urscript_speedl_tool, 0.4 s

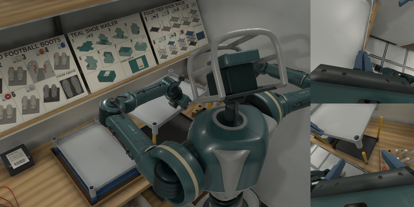R 339 800 1194, -72 67 18, 23 -1 97, 110. L 130 817 1063, 38 84 40, 72 1 -69, 3. Base. Camera 1127, 0 60 80, 100 1 0

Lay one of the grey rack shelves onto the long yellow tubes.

speedl(in_tool([0.000, 0.000, 0.000, 0.00, 0.00, 0.00]), a=5) # right
rq_move(0) # right
speedl(in_tool([0.007, -0.010, 0.045, -0.10, 0.00, 0.15]), a=5) # left
rq_move(255) # left
set_base([0.000, 0.000, 0.000])
